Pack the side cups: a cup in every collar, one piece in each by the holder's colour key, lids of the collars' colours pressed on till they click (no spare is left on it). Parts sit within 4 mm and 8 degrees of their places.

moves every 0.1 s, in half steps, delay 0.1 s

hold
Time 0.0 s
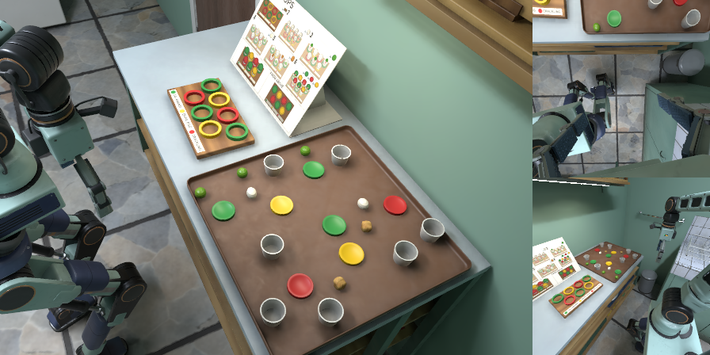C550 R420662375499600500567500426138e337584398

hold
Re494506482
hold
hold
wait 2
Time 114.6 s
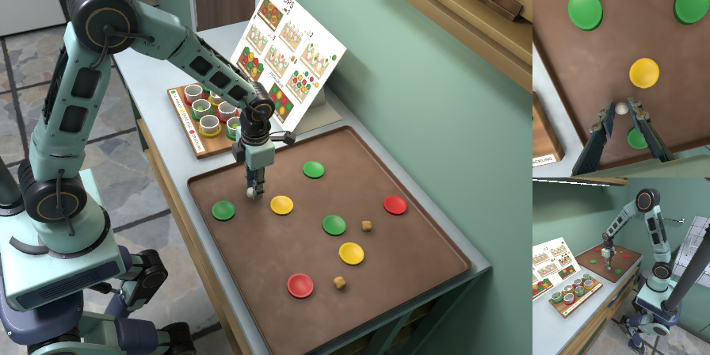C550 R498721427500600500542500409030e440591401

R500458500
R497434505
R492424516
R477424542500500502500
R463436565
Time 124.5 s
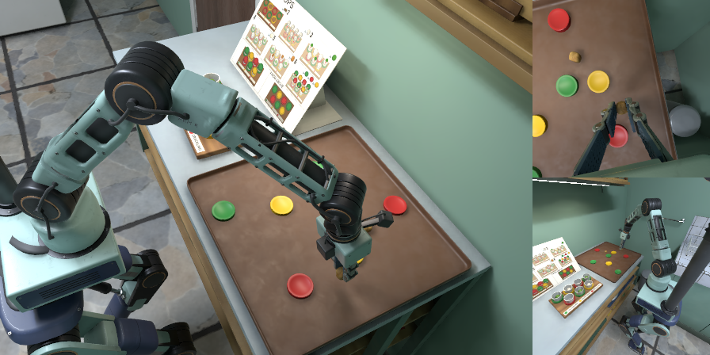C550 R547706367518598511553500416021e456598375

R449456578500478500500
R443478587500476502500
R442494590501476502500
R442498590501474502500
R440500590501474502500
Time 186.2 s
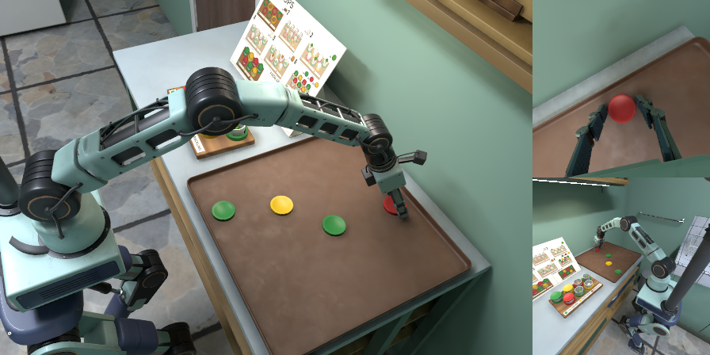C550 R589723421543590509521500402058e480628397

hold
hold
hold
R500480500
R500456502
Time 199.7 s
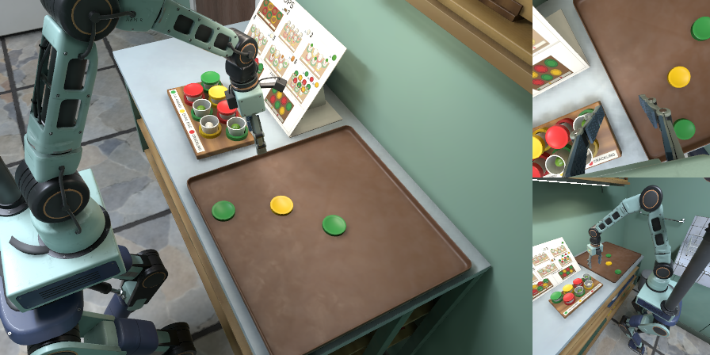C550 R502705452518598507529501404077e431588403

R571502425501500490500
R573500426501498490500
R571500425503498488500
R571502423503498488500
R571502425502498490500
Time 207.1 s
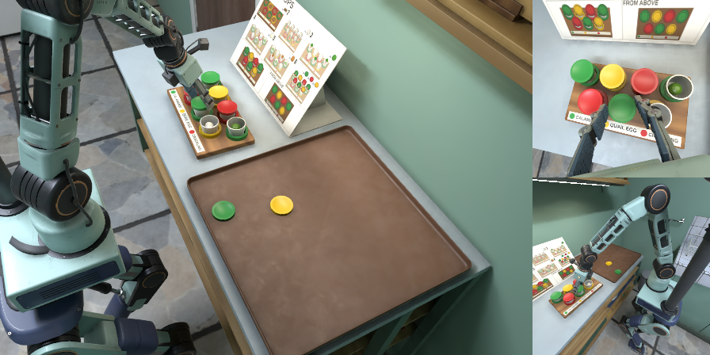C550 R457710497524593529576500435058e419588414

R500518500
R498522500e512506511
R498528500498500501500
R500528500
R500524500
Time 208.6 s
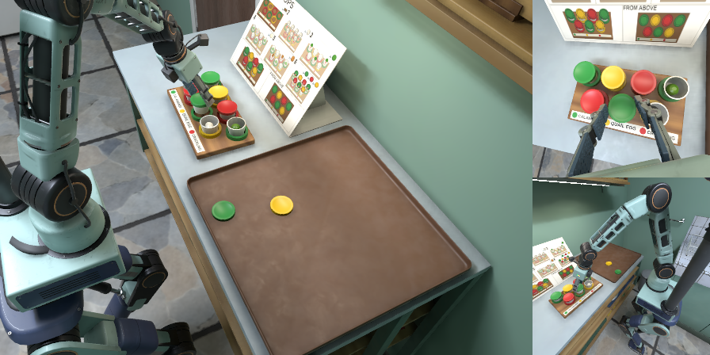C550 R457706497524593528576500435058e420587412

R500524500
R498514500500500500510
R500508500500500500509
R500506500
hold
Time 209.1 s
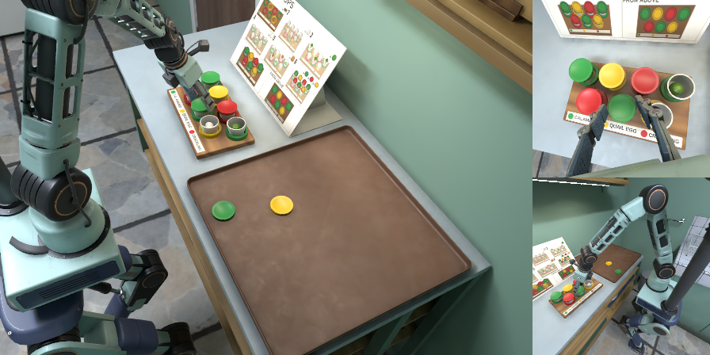C550 R457710498524593528576500435067e421588414

hold
hold
R502480500
R507460498500500500510
R527452484500498500500
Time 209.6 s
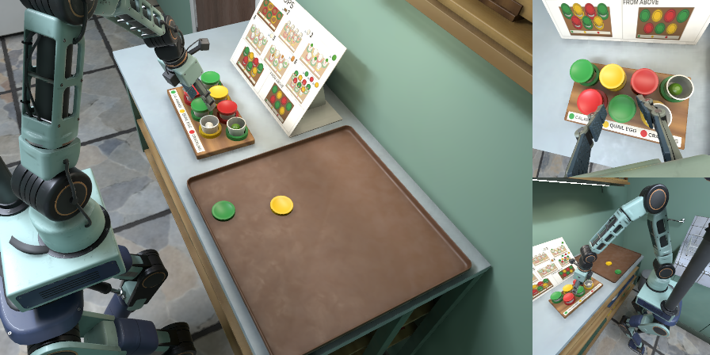C550 R458706497524593528576500435068e420587412

R549456469500496500500
R573472457498494500500
R585488449498490501500
R589502444498488501500
R588506438498488501500
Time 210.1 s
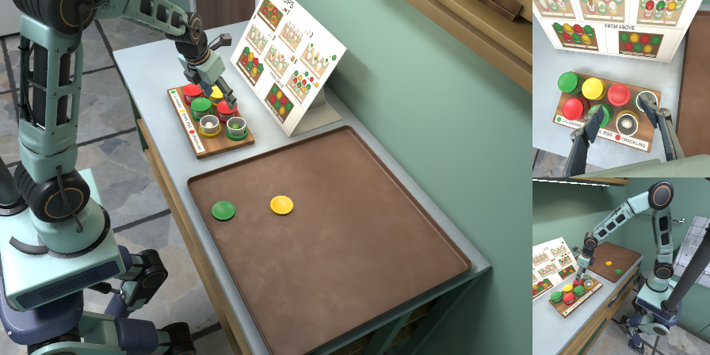C550 R477700485521593529581500441077e425586402

R576508429498488501500
R560508416498488501500
R539506405496488499500
R517506399496486499500
R495508398496486501500
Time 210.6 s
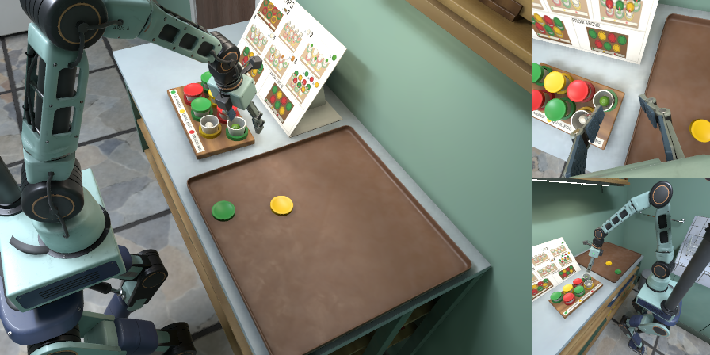C550 R490702462517594529587500452077e428584392

R483508395496486501500
R477506395496486501500
R477506397496488501500
R477508395495488503500
R475508397495488503500
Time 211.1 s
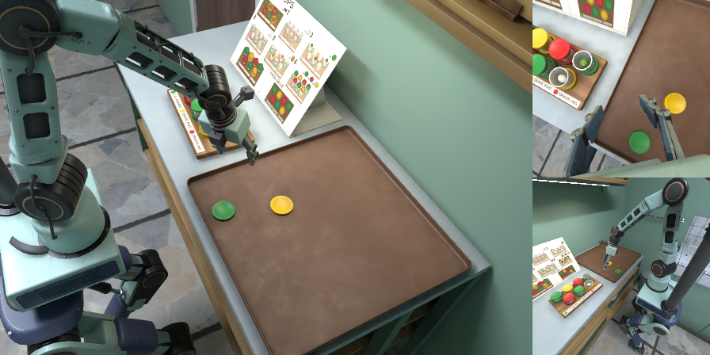C550 R484704434512595529593499463077e416581384

R477508403498490501500
R480506416498492501500
R486504434
R490504452
R493502471
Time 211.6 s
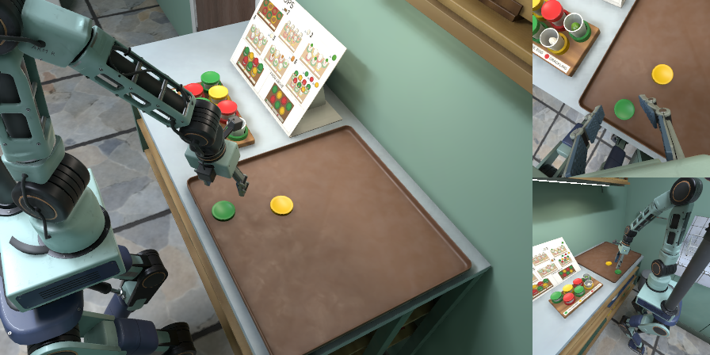C550 R480705413510595529595500468077e408580383

R498502485
R500502494
hold
hold
hold
R498516501498500500493
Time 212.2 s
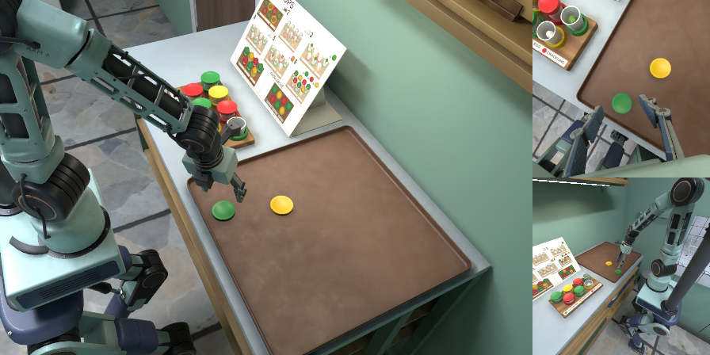C550 R479706411509596528595500468077e408580383

R496536501
R498554501
R498562501
R498558501
R498544500
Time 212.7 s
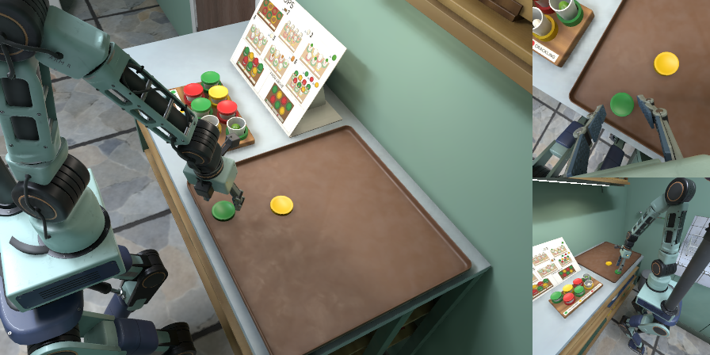C550 R479718412509596528595500468070e421582380

R499526498
R500514498500500500478
R500506500
R500504500
R500502500
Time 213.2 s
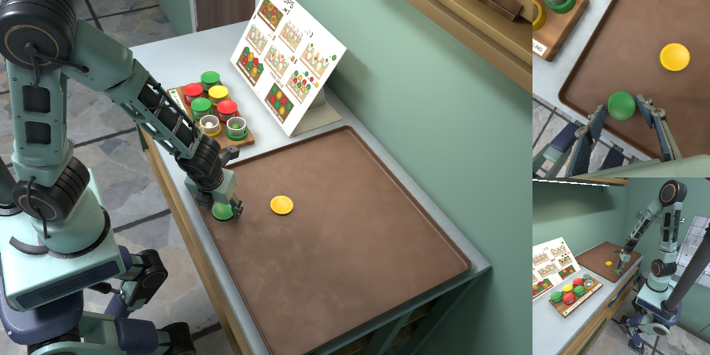C550 R479723412509596528595500468058e426583379

hold
hold
hold
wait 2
R500500500500500500512
hold
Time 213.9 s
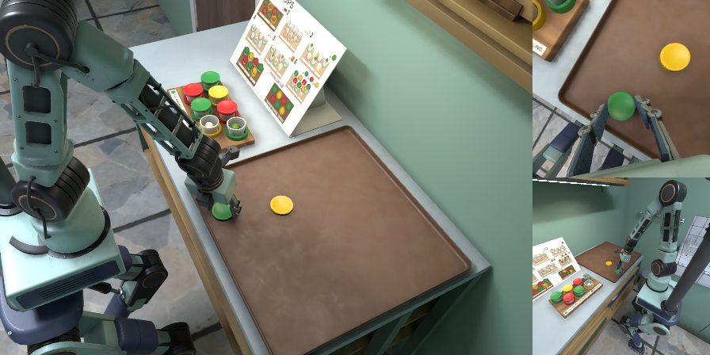C550 R479723412509596528595500468058e426583379

hold
hold
hold
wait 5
R501500502
R503502505
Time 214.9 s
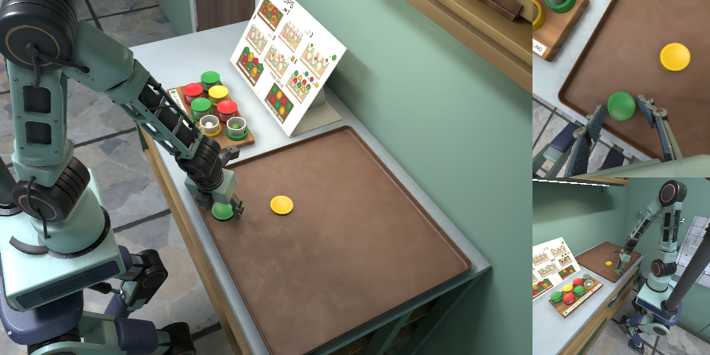C550 R479723412509596528595500468070e426583379

R501502504
R501500504
hold
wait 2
R498500500500500500478
hold
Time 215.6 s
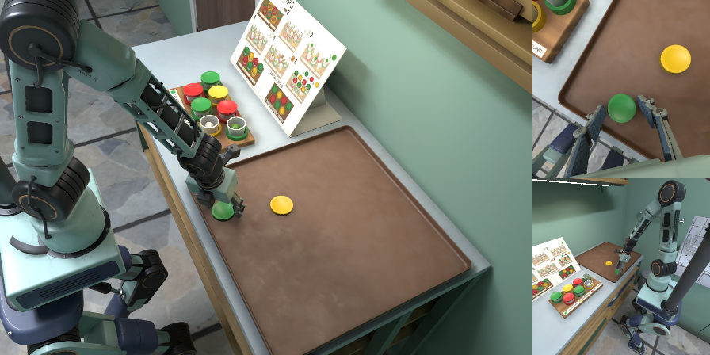C550 R479724413509596528595500468070e427583379

R500500500
hold
hold
hold
hold
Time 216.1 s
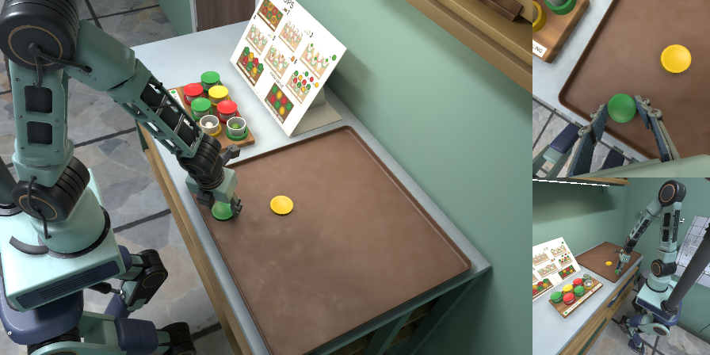C550 R479724413509596528595500468058e427583379

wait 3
R500480500
R500458500
R501438504
R503426511
R504422532500502500500
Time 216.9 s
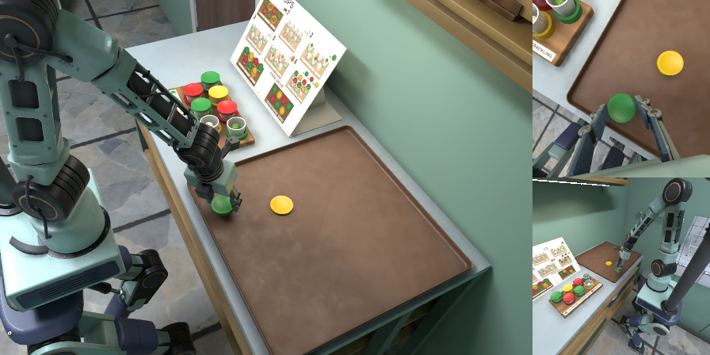C550 R479713413510596527595500468058e413581382

R504428557502504500500
R506450580502504500500
R507476595502504500500
R509494603502504500500
R509502603502506500500
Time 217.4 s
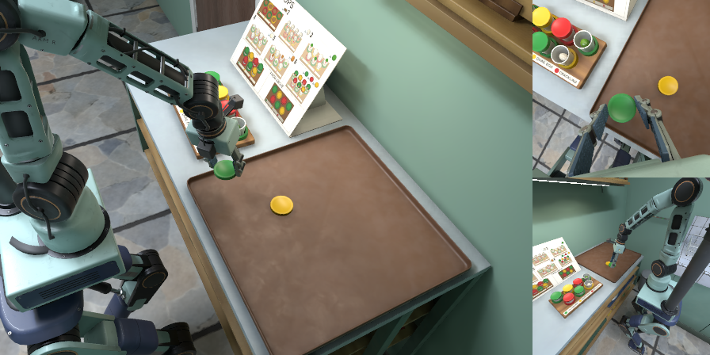C550 R480700432511596527593500464058e411580385

R509506601502506500500
R507508603
R506508605502504499500
R507506601502506499500
R507506593
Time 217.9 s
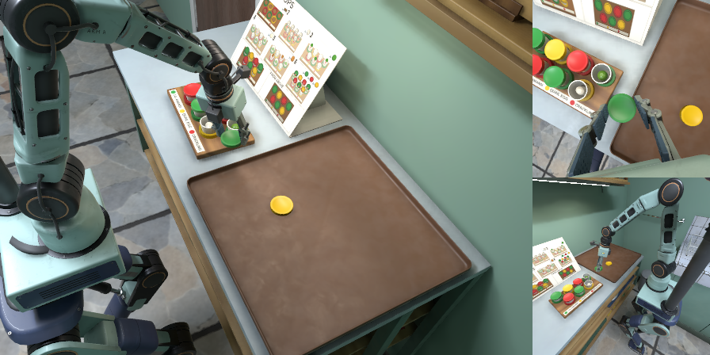C550 R483701460512596526592500460058e426584391

R506506582502502500500
R504504565502502500500
R503502546
R501502529
R502502515
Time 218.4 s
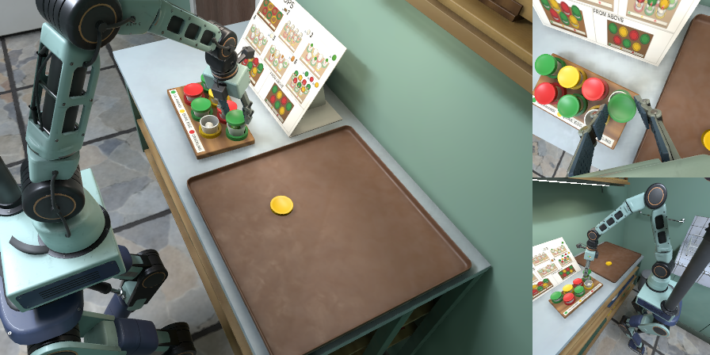C550 R484702478512596526591500458058e434588399

R501500504
hold
hold
R500500500
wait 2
R498516501
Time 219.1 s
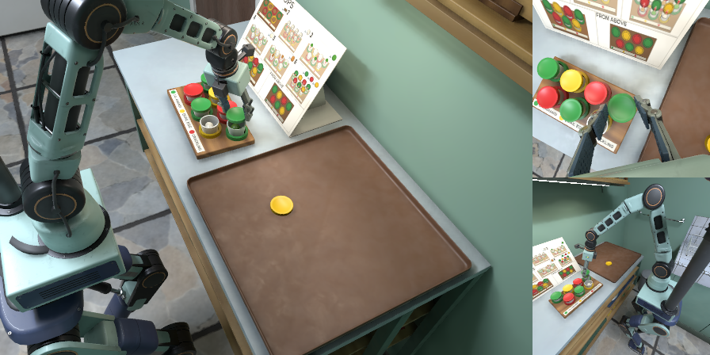C550 R484703479512596527591500458058e434588400

R496530501
R498532501
R500526500
R500520500
R498518500
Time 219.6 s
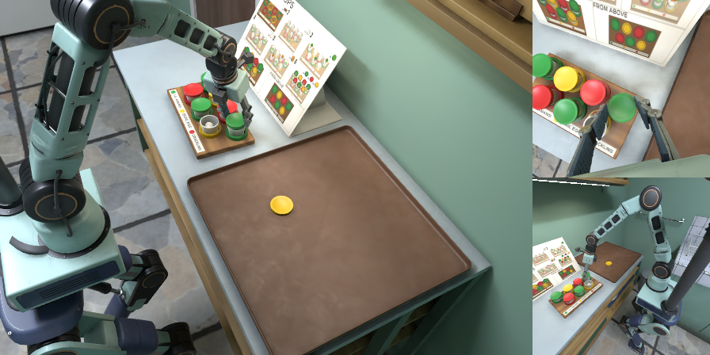C550 R484709479512596527591500458058e437590402

R498518500
R500518500
R500524500
R500530500
R500530500
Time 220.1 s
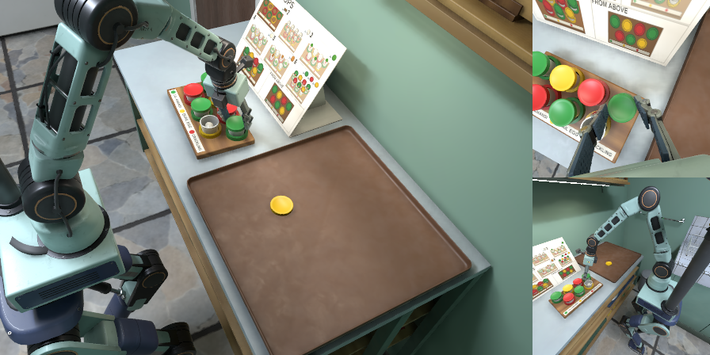C550 R484711479513595527591500458058e438590403

R498528500
R498512500
R500496500
R500476500
R500460500
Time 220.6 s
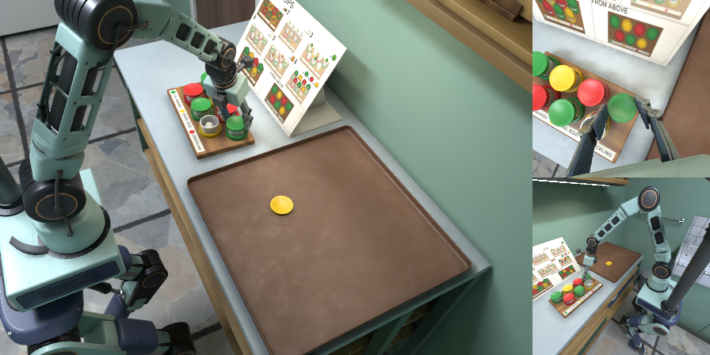C550 R484710479512596527591500458058e437590402

R498470500
hold
hold
hold
hold
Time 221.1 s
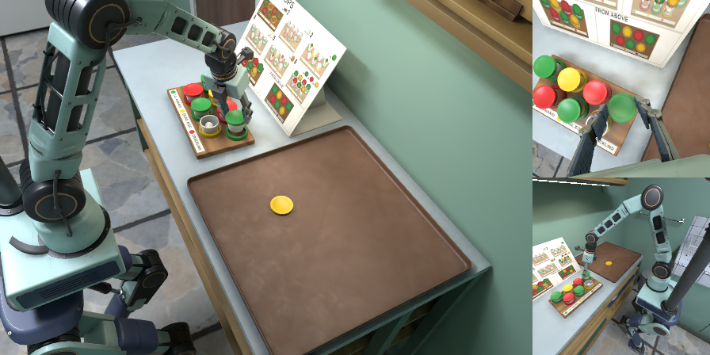C550 R483705479512596527591500458058e435589401

R504514499
R505528497
R502528499
R500516500500500500510
R500510500500500500509
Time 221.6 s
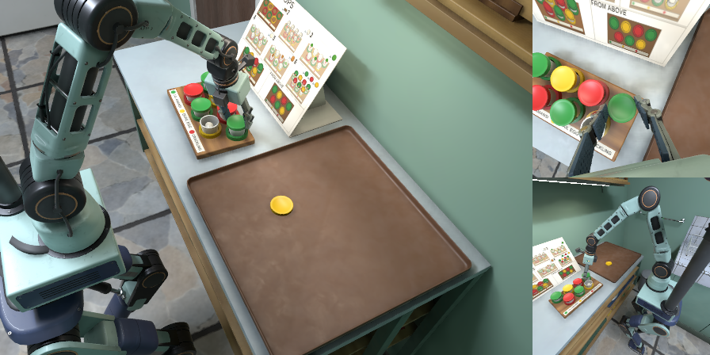C550 R484710479512596526591500458058e438590402

hold
hold
hold
hold
R500480498
R503460495500502500510
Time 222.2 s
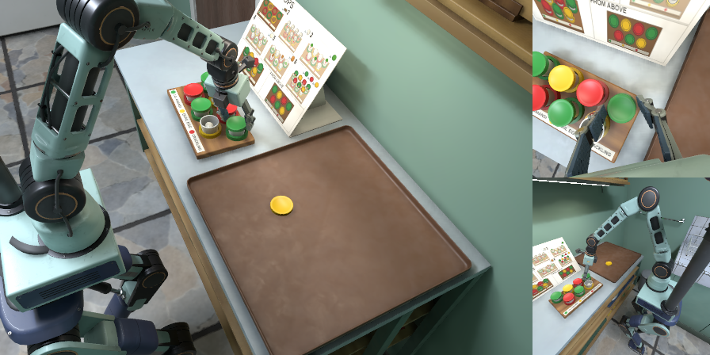C550 R484711479512596527591500458067e437590402

R513452474500504500500
R527456451500508500500
R540472425500514500500
R545492412500520500500
R549506405500524500500
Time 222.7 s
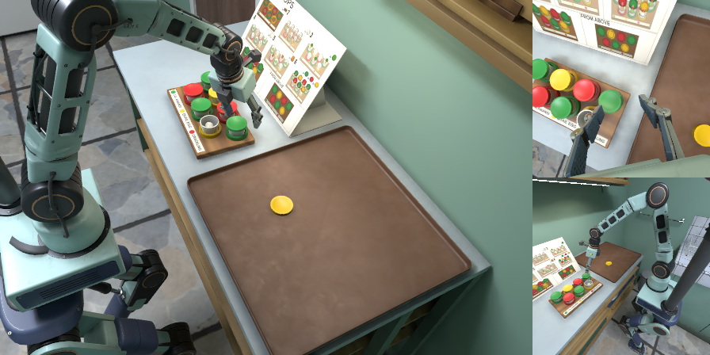C550 R491700466514596526587500451077e431586393

R551508404498524500500
R549510405498524500500
R549510405498526500500
R549510405500526500500
R546510407500524500500
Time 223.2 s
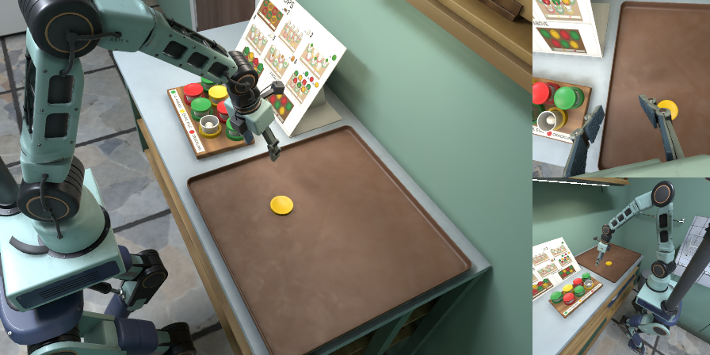C550 R504703441520596522573500432077e430585387

R545510412498520500500
R540510424498516500500
R532508440498512500500
R522504454
R513502472
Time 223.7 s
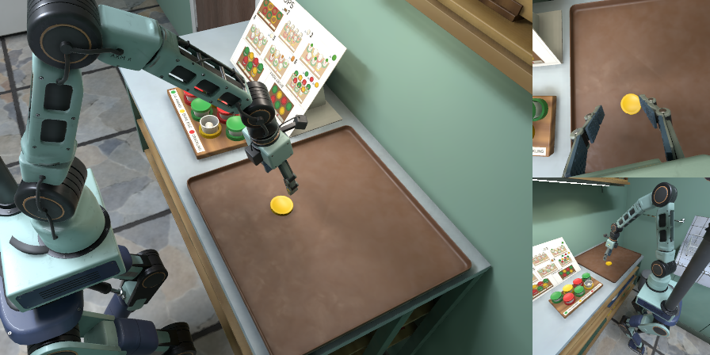C550 R514705420523596518562500421077e433585383

R507502487500502500500
hold
hold
hold
R498516500
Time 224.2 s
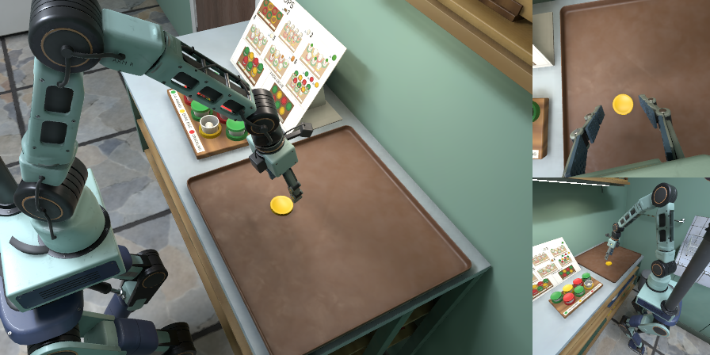C550 R516706418523596518561500421077e434586383

R499534498
R499552498
R498562500
R500556500e538518495
R500542500
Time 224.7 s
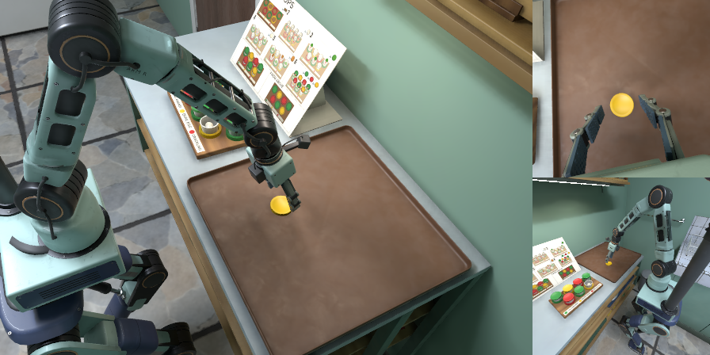C550 R516718417523596518561500421077e442590383

R499526498
R498514500498500500471
R500506500
R500502500500500500500
R500502500
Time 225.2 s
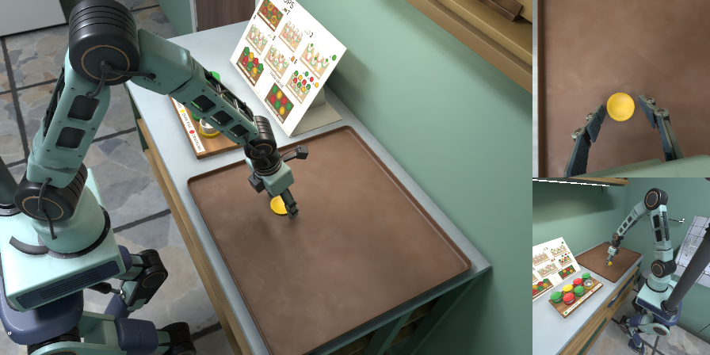C550 R516723417523596517561500421062e445591383

hold
hold
R500480500
R500458502
R499436504500498500500
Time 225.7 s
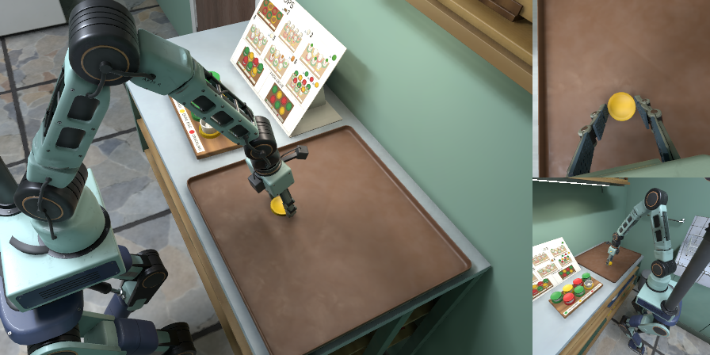C550 R516720417523596518561500421058e442589382

R493424511500496500500
R479422528500492500500
R461430548500490500500
R448454567500488500500
R437480577502486500500
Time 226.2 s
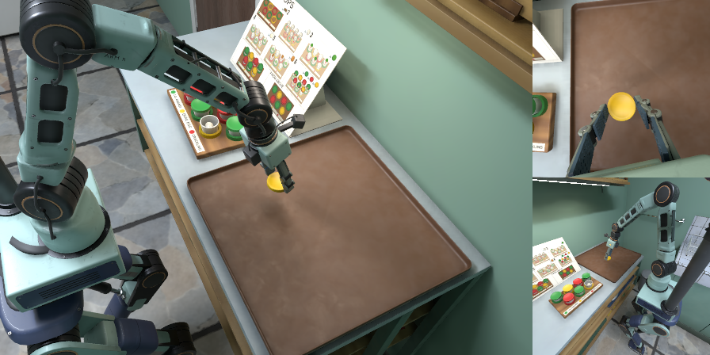C550 R509701425523596519566499425058e426583384

R434498580501486502500
R434502582501486502500
R434504582500486502500
R434506582500486500500
R434506582502486500500
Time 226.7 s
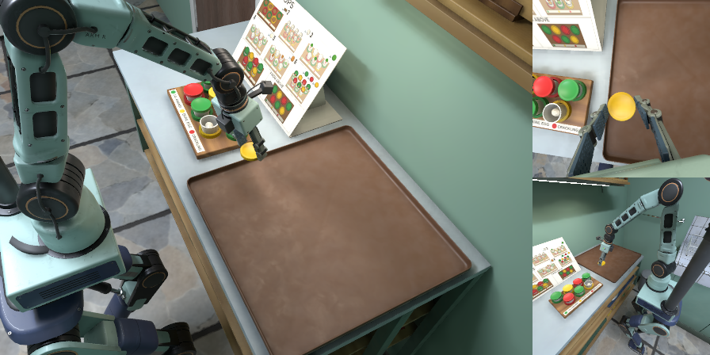C550 R491700447519596521575499434058e421582389

R432506582502486500500
R432506580502486500500
R434504580501486502500
R438504575500488502500
R446504567500492500500
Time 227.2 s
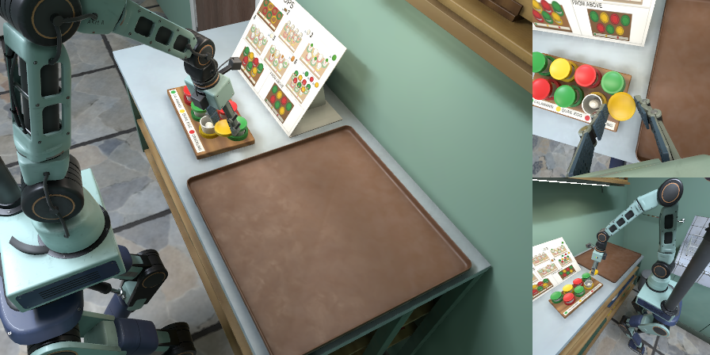C550 R473702469516596524583500444058e422583395

R458504553502496500500
R468502537502498500500
R480502524
R491500512
hold
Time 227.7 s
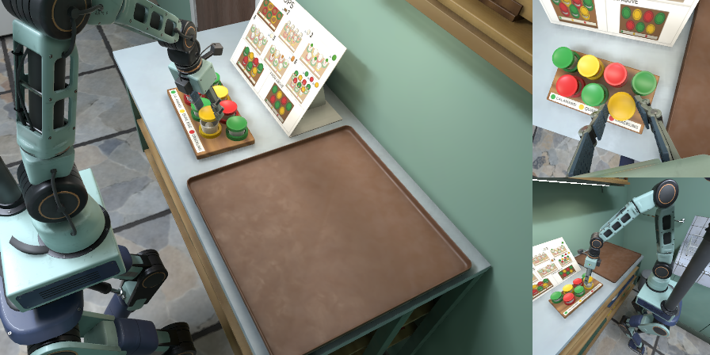C550 R464702480516596524584499446058e423584399

hold
hold
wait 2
R500516498
R500530498
R500532498
